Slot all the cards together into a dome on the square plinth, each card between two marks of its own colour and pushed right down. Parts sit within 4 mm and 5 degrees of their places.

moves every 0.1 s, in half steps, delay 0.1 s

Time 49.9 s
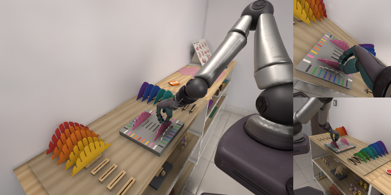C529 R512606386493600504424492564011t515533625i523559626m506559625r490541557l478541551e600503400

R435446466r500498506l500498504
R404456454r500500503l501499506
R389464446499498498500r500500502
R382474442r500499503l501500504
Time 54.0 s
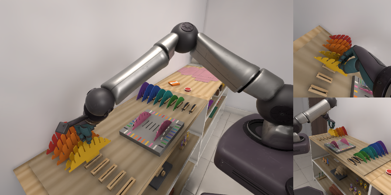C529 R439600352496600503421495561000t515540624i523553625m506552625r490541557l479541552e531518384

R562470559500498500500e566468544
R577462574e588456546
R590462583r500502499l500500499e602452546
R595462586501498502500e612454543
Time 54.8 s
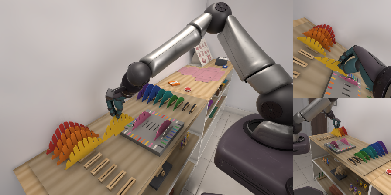C529 R466590378494600504420493559000t515540624i523553625m506552625r490543556l478542551e566504397

R599482593e625476511
R596494591500498500500e619486508
R593508588501498502500e610496507
R581528575e588508511
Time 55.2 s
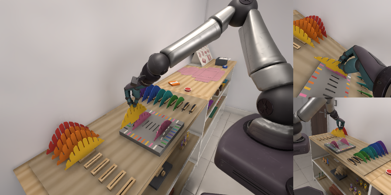C529 R484589396494600505419492558000t515540624i523553625m506552625r490543556l478542551e587501399

R564544557e558518515
R541552536e529526521
R522550519
R510536506
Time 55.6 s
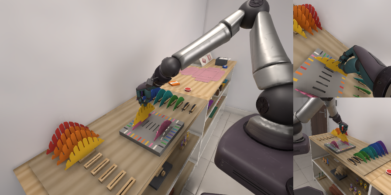C529 R491596403493600505419492558000t515540624i523553625m506552625r490543556l478542551e595504402

R504520499
hold
hold
hold
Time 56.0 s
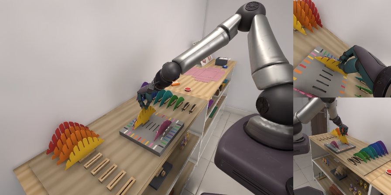C529 R491599403494600505419492558000t515540624i523553625m506552625r490543556l478542551e594506403

hold
R500504500502500499500
R500508500
R499512498502502501500
R501510498
R501510498
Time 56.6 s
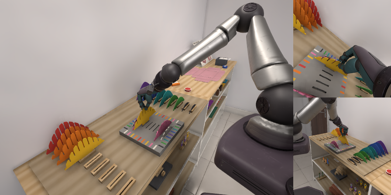C529 R491601403493600506419491558000t515540624i523553625m506552625r490543556l478542551e593507404

R502512499
R502514499
R502514499
R502512499
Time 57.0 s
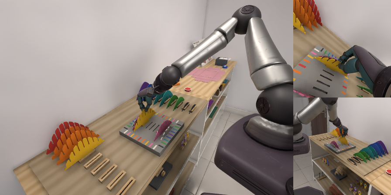C529 R491603403493600506419491558000t515540624i523553625m506552625r490543556l478542551e592509405

R501512498
R501514498
R501516498t501516494
R502516499
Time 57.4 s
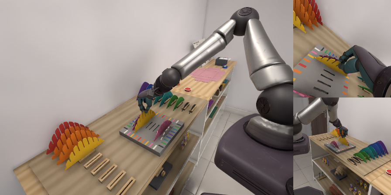C529 R491605403493600506419491558000t515540624i523553625m506552625r490543556l478542551e591510406

R502514499
hold
hold
R502498499
hold
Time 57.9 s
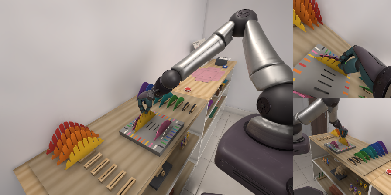C529 R491606403493600506419491558000t515540624i523553625m506552625r490543556l478542551e591511407

R502500499
hold
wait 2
R504500499t501512496i499495498m499494497
R504498499t500504499i500498499m500498499
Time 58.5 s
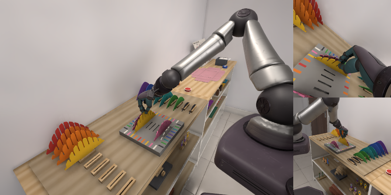C529 R491606403493600506419491558000t515540624i523553625m506552625r490543556l478542551e591511407

R504494499t500499500i500501500m500501500
R502486499t500497500i500503500m500503500
R499470498t500495500i500505500m500505500
R495454495t500493500i500507500m500508500r500498503l500499504
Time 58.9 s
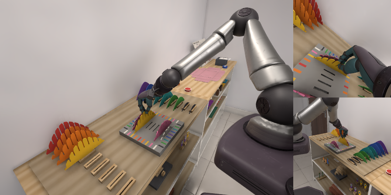C529 R491603403493600506419491558006t515536624i523557625m506557625r490543556l478542551e592509406

R473448478t500496500m500506500r500499503l500499503
R447450461499500498500i500503500r500498507l501498506
R422460443r500499503l500500503e424490488
R408472430l500500503e403504494
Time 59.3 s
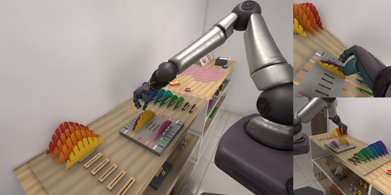C529 R481595396494600506419492558014t515532624i523561625m506561625r490541562l478540556e585504402

R400482424r500500502l500500502e392514493
R397490423498502499500r500501503e385520489
R397496423e383526483
R397498423r500500502l501500501e384530478
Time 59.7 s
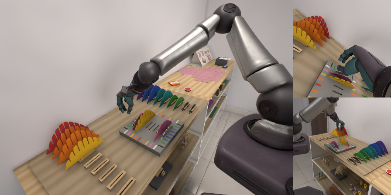C529 R465594384495600505420493559014t515532624i523561625m506561625r490542564l478540558e566507400

R398504425500502500500e384536472
R398506425500502500500r500499501e386540465
R398512425498502499500r500499501l500499501e389544458
R400516426e393546453
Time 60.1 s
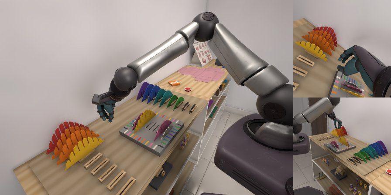C529 R447595371496600504420494560014t515532624i523561625m506561625r490541565l479539559e546514395

R405520429e399550449
R413528433e408552447
R429538445e423552453
R447546461
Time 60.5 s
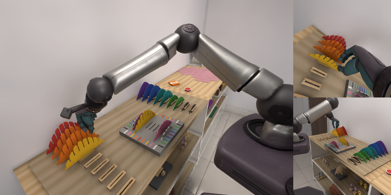C529 R430601359497600503420495560014t515532624i523561625m506561625r490540566l478539560e530522386

R473546478
R491540490
R499526498
R502512499500502500500
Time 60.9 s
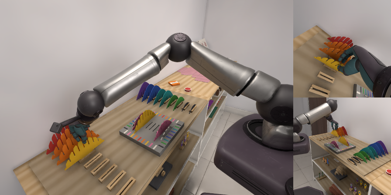C529 R427608357496600503420495560014t515532624i523561625m506561625r490540566l478539560e525527383

hold
hold
hold
R502496501t500504500i500495500m500495500
R501496502499500502500
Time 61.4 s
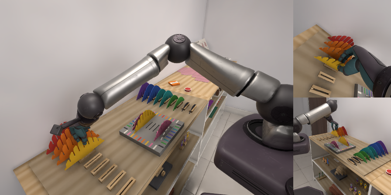C529 R427608357497600504421495561014t515533624i523561625m506561625r490540566l478539560e525527383

Rt500504500i500495500m500495500
Rt500504500i500495500m500495500
Rt500504500i500495500m500495500
R504496499t500504500i500495500m500495500
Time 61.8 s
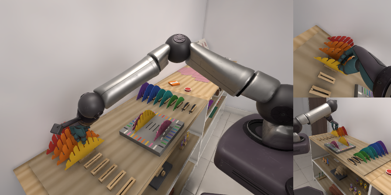C529 R427608357496600503421495561002t515537624i524555626m506555626r490540566l478539560e525527383

R504488499t500502499i500498499m500499499
R502480499t501509497i499496498m500497498r500500499l501501498
R502466499t502515494i498494497m499494496r500500497
R502460499t502517493i498493497m499493496l501501497e506490500
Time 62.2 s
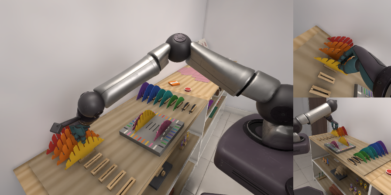C529 R427606357496600503421495561000t515539624i524553625m506553625r490540565l479539559e526526383

R502466499i498492497m499492496r500500497
Rr500500497l500500498
Rr500500497l500500498
Rr500500497l500500498
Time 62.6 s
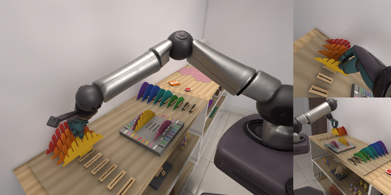C529 R427601357496600503421495561000t515540624i523553625m506553625r490540562l479540556e527525383

hold
Rr500501497l500501498
R511490503
R523474508
R544458517i498491496r499501498l500501498
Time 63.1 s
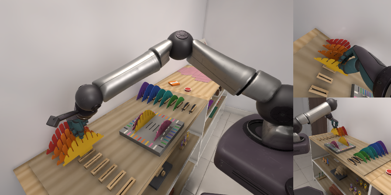C529 R428601357496600503421495561000t515540624i523553625m506553625r490541558l478541553e528523384

R572450526e561452533
R597450535e582442541
R614454543501500502500t501515494i498492497r500502499e600438545
R623460547e611438540
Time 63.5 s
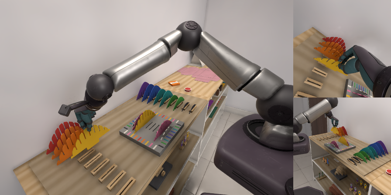C529 R442592363495600503421494561000t515540624i523552625m506553625r490542556l478542551e541514390

R628466549e619440533
R630472549500500500500e623444526
R630476549e630448518
R630482549500500500500e632454511
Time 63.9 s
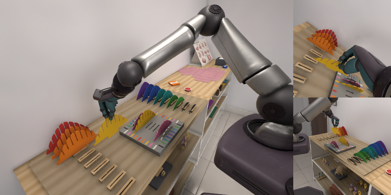C529 R464587372494600504421493561000t515540624i523552625m506553625r490543556l478542551e563503395

R630488551501500502500e636460503
R632494550e639468499
R632502550e641476492
R629512547500502500500e636488487
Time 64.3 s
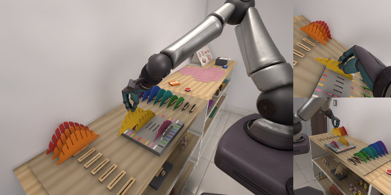C529 R486585380493600504421492561000t515540624i523552625m506553625r490543556l478542551e587497396

R623526547e625500488
R604540539e600512495
R581552531500500500500e569522508
R553556518
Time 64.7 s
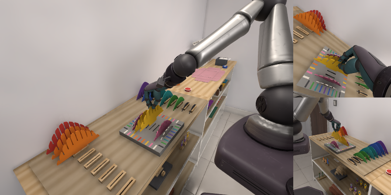C529 R505591388492600504422492561000t515540624i523552625m506553625r490543556l478542551e606498395

R530552510
R513538503
hold
R501508498
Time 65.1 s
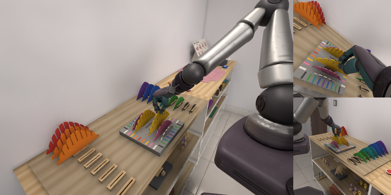C529 R509599389492600504421492561000t515540624i523552625m506553625r490543556l478542551e606502398

hold
R502500499
hold
R502498499502500501500
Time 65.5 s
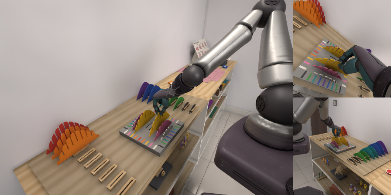C529 R509599389493600504421492561000t515540624i523552625m506553625r490543556l478542551e606503399

R502502499
R500508500501500504500
R500512500501500504500
R500512500
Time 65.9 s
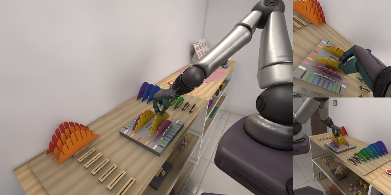C529 R508601389491599505422490561000t515540624i523552625m506553625r490543556l478542551e606504400

R501512498
R501512498
R501512498
R502512499
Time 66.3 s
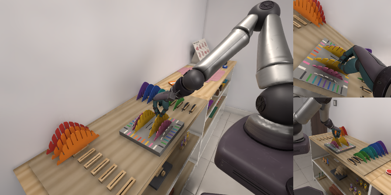C529 R508603389490599505422489561000t515540624i523552625m506553625r490543556l478542551e605506402

R502512499
R502514499
R501514498
R501516498
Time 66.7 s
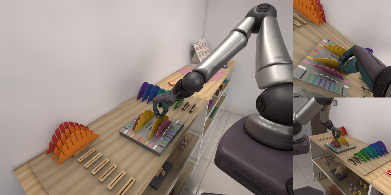C529 R508605389490599505422489561000t515540623i523552625m506553625r490543556l478542551e604508404

R501516498
hold
R501508498
hold
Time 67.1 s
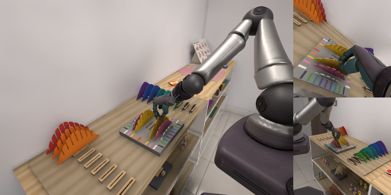C529 R508606389490599506422489561000t515540623i523552625m506553625r490543556l478542551e603510405

hold
R502500499
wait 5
R502500499t501509497i499495498m500496498
R502498499t500502500i500499500m500499500
R502494499t500498500i500502500m500502500
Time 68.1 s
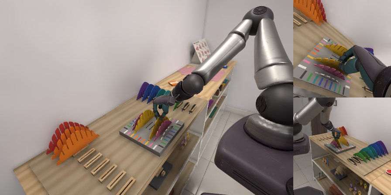C529 R508606389490599505422489561000t515539624i523553625m506553625r490543556l478542551e603510405

R501486498t500496500i500504500m500504500
R501470498t500494500i501510501m500507500r500499501l500499501
R495454495t500494500i500508500r500499502l500500503
R466446489t500497500i500505499r500498506l500499503
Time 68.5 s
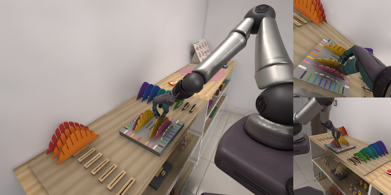C529 R508602389491599505422489561012t515533624i524561626m506559625r490542557l478541552e605506402

R432448480i500500499r500499504l501497504
R401458472499500498500m500501500r500498506l501498505
R383468466t500500501r500499505l500500503
R376476464499500498500l500501503e374512508
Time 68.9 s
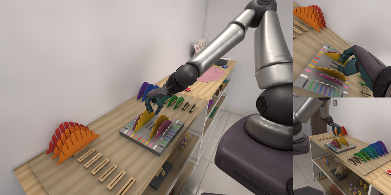C529 R494595385491600505422490561014t515532624i524561625m506561625r490540564l478539557e592502400

R373482463499500498500l500500502e373522506
R373486463r500500501e374528502
R373492463499500498500e376532493
R373494463499500498500e378536486
